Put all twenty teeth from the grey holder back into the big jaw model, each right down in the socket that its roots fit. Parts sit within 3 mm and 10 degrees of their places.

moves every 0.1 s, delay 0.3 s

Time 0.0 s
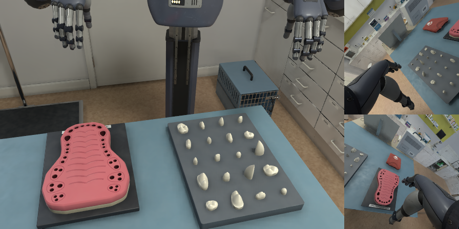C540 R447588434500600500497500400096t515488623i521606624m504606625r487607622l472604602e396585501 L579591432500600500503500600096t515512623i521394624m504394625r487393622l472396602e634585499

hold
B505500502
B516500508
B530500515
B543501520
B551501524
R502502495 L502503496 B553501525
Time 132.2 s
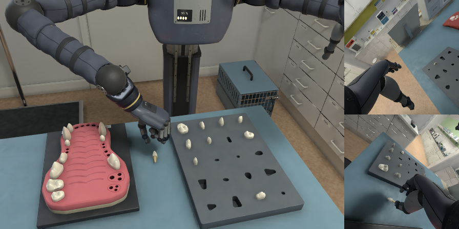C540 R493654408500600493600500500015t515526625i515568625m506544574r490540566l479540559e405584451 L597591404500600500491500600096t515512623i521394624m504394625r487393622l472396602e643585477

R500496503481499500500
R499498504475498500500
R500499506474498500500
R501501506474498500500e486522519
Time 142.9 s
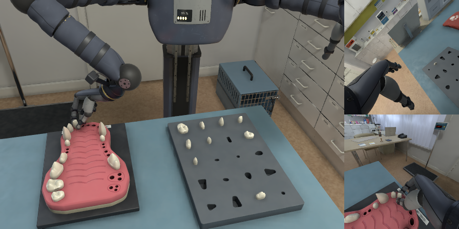C540 R434654424462583459426500568001t515536625i516559626m506544565r490542558l478541552e415568444 L596591404500600500491500600096t515512623i521394624m504394625r487393622l472396602e643585477

Rt499506499i501494499
R499502500t500501500i500499500
R499501500t500499500i500501500
R499499500t500497500i500502500
R499496500t500496500i500504500
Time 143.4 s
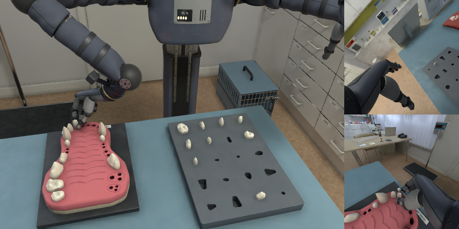C540 R434655425462583458426500568000t516536625i516559626m506544565r490542558l478541552e415568444 L597591404500600500491500600096t515512623i521394624m504394625r487393622l472396602e643586477

R500493500t500494499i499505499m500500501r500500501l500500501
R500489500t499494499m500499505r500498503l501498503
R500486500t499496500m500500504r500497504
R500482500i500501500m500500503r500497504l501498503
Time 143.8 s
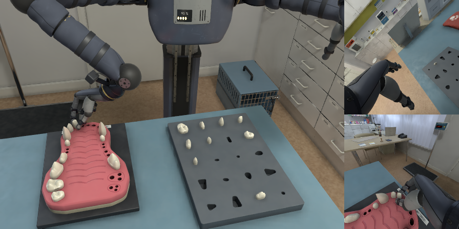C540 R434653424462583459426500568006t516533625i516563626m506544564r490542558l478541552e414567445 L596591404500600500491500600096t515512623i521394624m504394625r487393622l472396602e643586477

R500478500m500500502r500500502l500499503
R500474500m500500502r500500502l500500502
R500471500m500500502r500500502l500500502
R500474500m500500502
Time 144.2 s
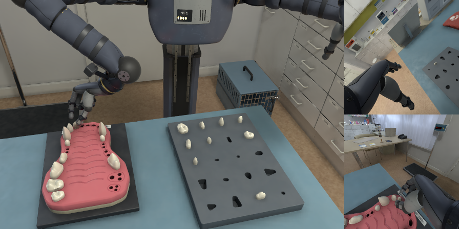C540 R434648424462583459426500568013t515528625i515566625m506544568r490539562l479539555e413564447 L597591404500600500491500600096t515512623i521394624m504394625r487393622l472396602e643585477

R500480500m500500502r500500502l500500502
R500486500m500500502r500501501
R500491500m500500502r500501501l500501501
Rm500500502
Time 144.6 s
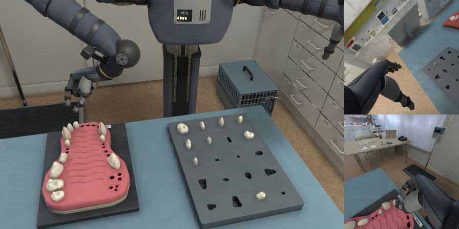C540 R434635424462583459426500568013t515527625i515566625m507543571r490539564l479538558e410558452 L597591404500600500491500600096t515512623i521394624m504394625r487393622l472396602e643585477

hold
R500500500
hold
hold
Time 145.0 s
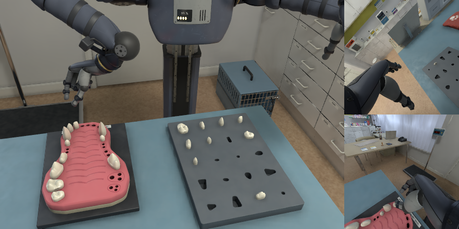C540 R434632424462583459426500568013t515527625i515566625m507543573r490540566l479539560e409557453 L597591404500600500491500600096t515512623i521394624m504394625r487393622l472396602e643586477

R501501500500501499500
R503502501500501498500e503497499
R506504502499502496500e504496499
R511506502499503494500e503498498
R514508502499505492500e503499498
R518510503498507489500e504498498
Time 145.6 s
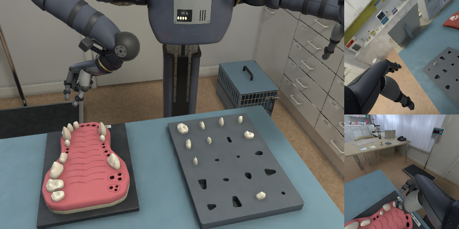C540 R434632425463583459427501568013t515527625i515566625m507543574r490540566l479539560e410556452 L596591404500600500491500600096t515512623i521394624m504394625r487393622l472396602e643585477

R523511504498508487500e504497498
R527512505498509486500e504497497
R531512506498512484500e506497496
R537511507499514482500e506496496
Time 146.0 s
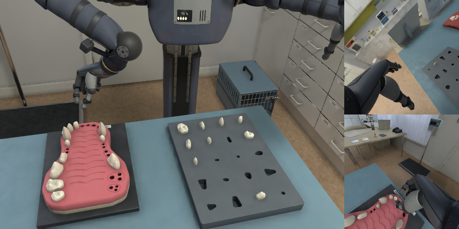C540 R442636426472587460435513575013t515527625i515566625m507543574r490540566l479539560e412555451 L597591404500600500491500600096t515512623i521394624m504394625r487393622l472396602e643586476

R542509507499516481500e507496496
R548508508500518479500e508497496
R556506510502518477500e510498494
R564503512504516475500e511500492
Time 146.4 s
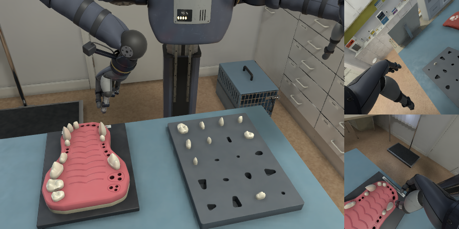C540 R458642429486592462455528585013t515527625i515566625m507543574r490540566l479539560e416553449 L596591404500600500491500600096t515512623i521394624m504394625r487393622l472396602e643585477

R571499515506515473500e512501491
R576494517507516472500e513504490
R579488516509517472500e514508488
R579481515510519472500e515508488
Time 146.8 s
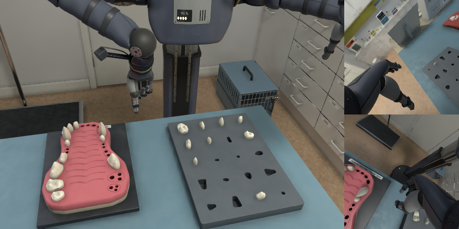C540 R485644435509594467491534594013t515527625i515566625m507543574r490540566l479539560e422553445 L596591404500600500491500600096t515512623i521394624m504394625r487393622l472396602e643586477

R577476512511521472500e516508489
R574471509513523473500e517509489
R570467504515525475500e517511489
R565466500516526477500e518512489
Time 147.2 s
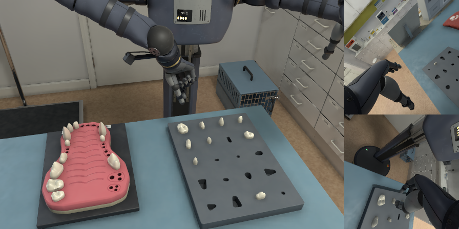C540 R516639441535590473524520595013t515527625i515566625m507543574r490540566l479539560e428554441 L597591404500600500491500600096t515512623i521394624m504394625r487393622l472396602e643585477

R558466495517528479500e518514489
R551468491518529481500
R544472488518529484500
R536477485519529487500e519515491
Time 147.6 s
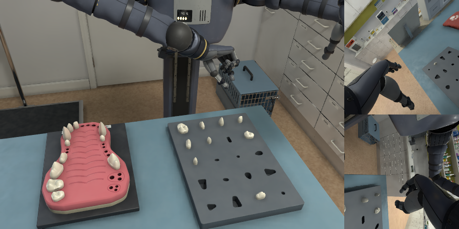C540 R548625444555579475559485580013t515528625i515566625m507543574r490540566l479539560e437557437 L597591404500600500491500600096t515512623i521394624m504394625r487393622l472396602e643586476

R529482483520530489500e519516492
R522489483520529493500e520515493
R515495485520528496500e520515494
R509502488519528498500e519515494
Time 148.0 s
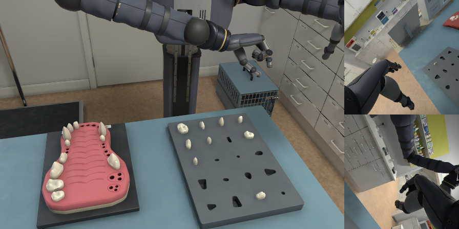C540 R568612439560574471578451538013t515528625i515566625m507543574r490540566l479539560e446561433 L597591404500600500491500600096t515512623i521394624m504394625r487393622l472396602e643585477

R504507491518527500500e519514495
R500511495518525503500e519513496
R496514499517522505500e517513497
R493515503515521507500e518510498
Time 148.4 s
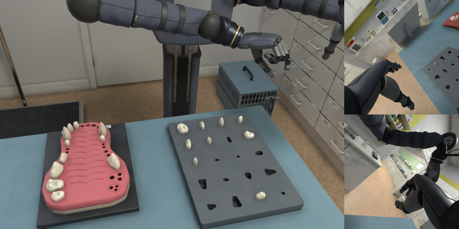C540 R575610432552580470581442486013t515528625i515566625m507543574r490540566l479539560e454567430 L597591404500600500491500600096t515512623i521394624m504394625r487393622l472396602e643585477

R490515506514519508500e517508499
R489514509513517509500e515507499
R488514511512515509500e513508499
R487512512511513509500e513508500
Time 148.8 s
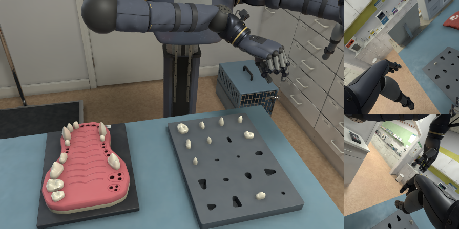C540 R573617432533592478570460441013t515528625i515566625m507543574r490540566l479539560e464573429 L597591404500600500491500600096t515512623i521394624m504394625r487393622l472396602e643586477

R487511512509511510500e512506500
R487509511508509509500e511504501
R489507511507507508500e510506501
R490505510505506507500e509504501
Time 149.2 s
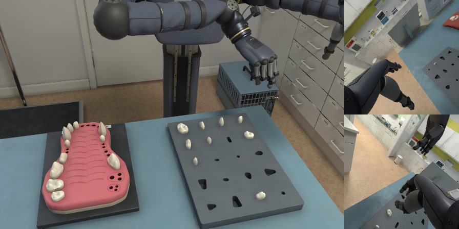C540 R566623437517598489559481422013t515528625i515566625m507543574r490540566l479539560e470577429 L597591404500600500491500600096t515512623i521394624m504394625r487393622l472396602e643586477

R491503509504505506500e508504501
R494502507503503505500
R496502504502502503500
R498501502501501502500
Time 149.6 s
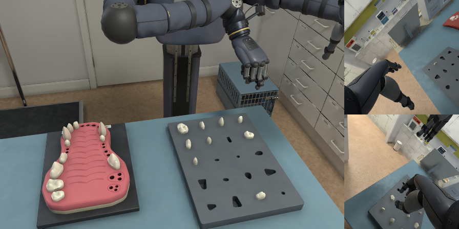C540 R561626442504600497551495414013t515528625i515566625m507543574r490540566l479539560e473579429 L597591404500600500491500600096t515512623i521394624m504394625r487393622l472396602e643586477

R499500501
hold
hold
hold
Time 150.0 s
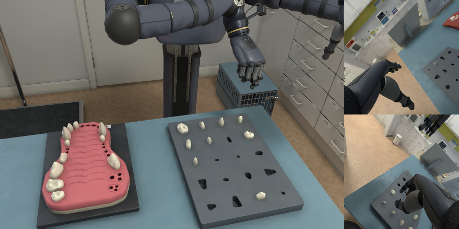C540 R559627444500600500549500413013t515528625i515566625m507543574r490540566l479539560e474579429 L597591404500600500491500600096t515512623i521394624m504394625r487393622l472396602e643585477

R499503500
R499519500
R499536500
R499542500
R500540500500500499500
R500532500e499516501
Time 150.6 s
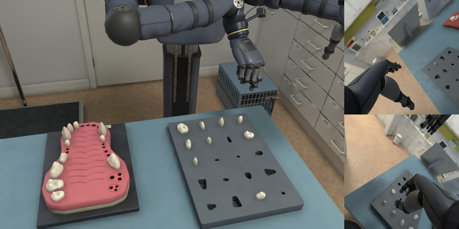C540 R559630444500600500549500413013t515528625i515566625m507543574r490540566l479539560e474581429 L597591404500600500491500600096t515512623i521394624m504394625r487393622l472396602e643585477

R499524500
R500517500
R500511500
hold
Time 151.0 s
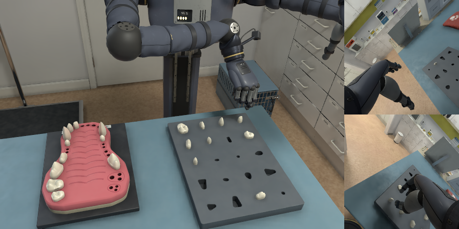C540 R559647444500600500549500413013t515528625i515566625m507543574r490540566l479539560e474591430 L597591404500600500491500600096t515512623i521394624m504394625r487393622l472396602e643585477

hold
hold
hold
R500505500t500501499i500501500
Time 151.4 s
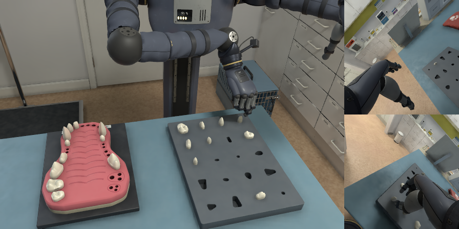C540 R559653444500600500549500413013t515528625i515566625m507543574r490540566l479539560e474594430 L597591404500600500491500600096t515512623i521394624m504394625r487393622l472396602e643585477

R500510500t500501500i500499500
R500514500
R500516500
R500515501
R500512500
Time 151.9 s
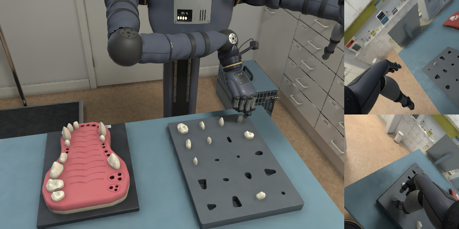C540 R559656444500600500549500413012t516528624i515566625m507543574r490540566l479539560e474596430 L597591404500600500491500600096t515512623i521394624m504394625r487393622l472396602e643585477

R500508500
R500504500
hold
R499502500
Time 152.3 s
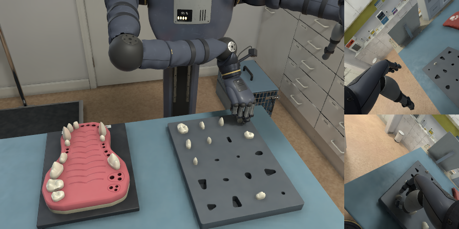C540 R559662444500600500549500413011t516528625i515566625m507543574r490540566l479539560e474600431 L597591404500600500491500600096t515512623i521394624m504394625r487393622l472396602e643585477

hold
R500502500500500501500
Re501497499
hold
R499502500t500504499i500497500
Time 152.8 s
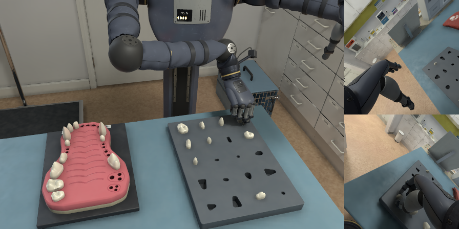C540 R559662444500600500549500413011t515529625i515566625m507543574r490540566l479539560e474600431 L597591404500600500491500600096t515512623i521394624m504394625r487393622l472396602e643585477

R499501500t500505500i500496500
R499501500500499500500
Rt500504500i501495500
Rt500505500i501495500
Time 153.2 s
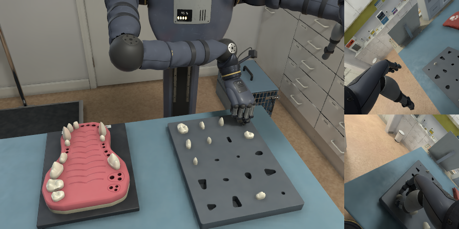C540 R559662444500600500549500413009t515530624i515565625m507543574r490540566l479539560e474599431 L597591404500600500491500600096t515512623i521394624m504394625r487393622l472396602e643585477

Ri501494500
R500501501t499500500i501493500
Ri501492499
Rt500505499i500494498
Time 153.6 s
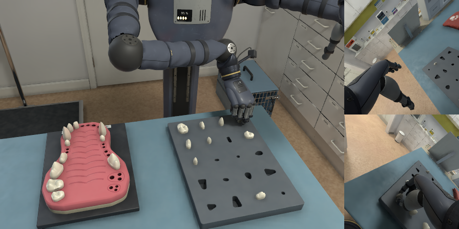C540 R559662443500600500550500413003t515535625i516562626m507543574r490540566l479539560e474599431 L596591404500600500491500600096t515512623i521394624m504394625r487393622l472396602e643585477

R500501501t501511497i501491497m500500497r500500498l500500498
R499498502i501493497r500500497l501500497
R500494501t501510497i501491497m500500497
R500489500t501508498i501492498m500500497r500500497l501500497
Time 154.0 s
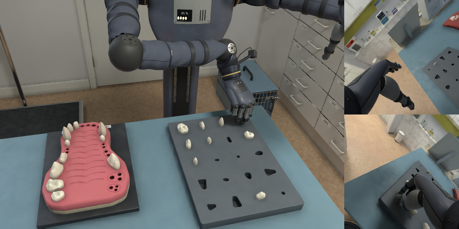C540 R559662443500600500550500413001t515535625i516559626m507543573r490540565l479539559e474599431 L597591404500600500491500600096t515512623i521394624m504394625r487393622l472396602e643585477

R500484500t501506498i501494498m500500497r500500497e501488498
R499480500m500500497r499501498
R494474500500497500500i501494498l500501499
R486470498500491500500t501507498
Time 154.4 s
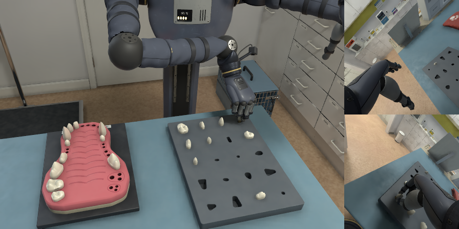C540 R559658444500600500550500414001t515536625i516559626m507544570r491540562l479539556e474598431 L597591404500600500491500600096t515512623i521394624m504394625r487393622l472396602e643585477

R470469496501482500500
R455471494501473500500e428472501
R446479493500468500500e416475510
R444487493500466500500
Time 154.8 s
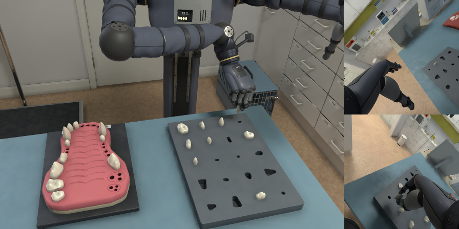C540 R552645443500600500562500422001t515536624i516559626m507544567r490541560l479540554e462588428 L597591404500600500491500600096t515512623i521394624m504394625r487393622l472396602e643586477

R449494494501468500500t501508498i501493498r500501500
R454498495501470500500t501509498i501492498r500501499e441483529
R457499494501472500500m500500499l500500499e451485529
R458499493501474500500i501491497m500501498r500501498e459495528
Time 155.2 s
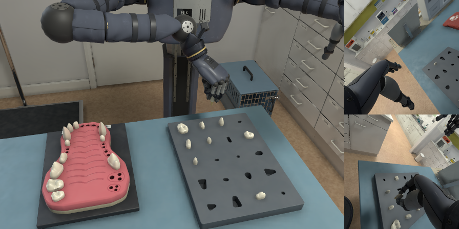C540 R531638440499600500589500455001t515536624i516559626m507544567r490541560l479540554e435581433 L596591404500600500491500600096t515512623i521394624m504394625r487393622l472396602e643585477

R458500494501474500500l500501498e468499525
R457501494501473500500m500500498r500501498e472505523
R455500493500472500500t501509497e477510521
R452501494501470500500e482512518
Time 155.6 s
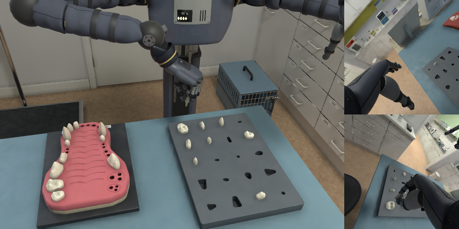C540 R510638437499600500600501500001t515536625i516559626m507545566r490542558l478541553e409576447 L597591404500600500491500600096t515512623i521394624m504394625r487393622l472396602e643586476

R448501494501467501500e486509515
R445501493501465500500e489506512
R445500492501465500500e493504508
R444502493501465501500e497501504
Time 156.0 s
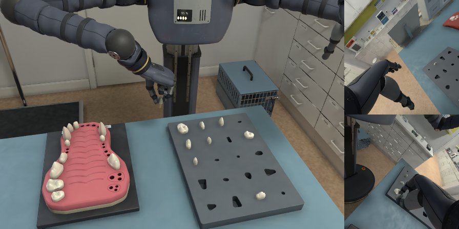C540 R492638434500600500592500538001t515536625i516559626m507544565r490542557l478541552e401579454 L597591404500600500491500600096t515512623i521394624m504394625r487393622l472396602e643585477

R445502493501465502500
R448502493501467502500
R453503494501471501500
R461503495501476501500
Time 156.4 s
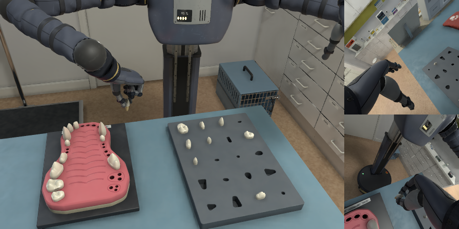C540 R468638430501600499560500580001t515536625i516559626m507544565r490542557l478541552e397581459 L596591404500600500491500600096t515512623i521394624m504394625r487393622l472396602e643586477

R469504496500481502500
R479506497500487502500
R490508499501493501500e501500499
R497507500t501508498i501493498e501498499
